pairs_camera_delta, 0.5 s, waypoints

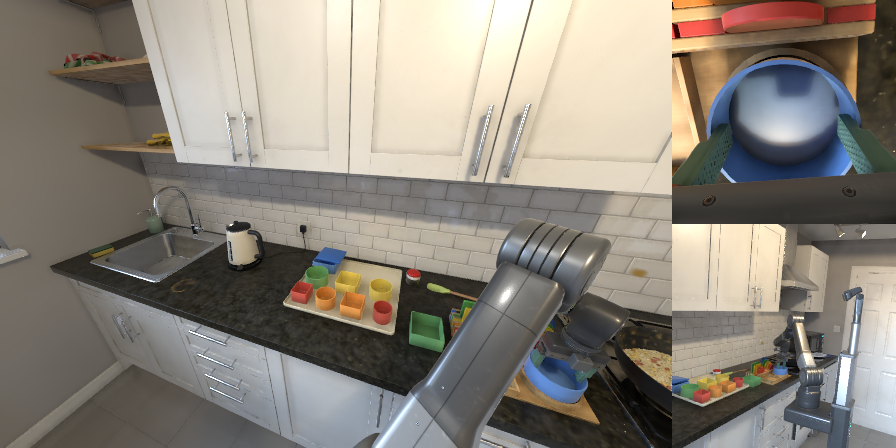R 607 404 618, 3 87 48, 94 13 -30, 91. Base. Camera 691, 0 -92 -40

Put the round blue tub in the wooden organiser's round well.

position x=+1 y=+12 z=+5 grip=+2 | base forward=+0 left=+0 turn_left=+0.0
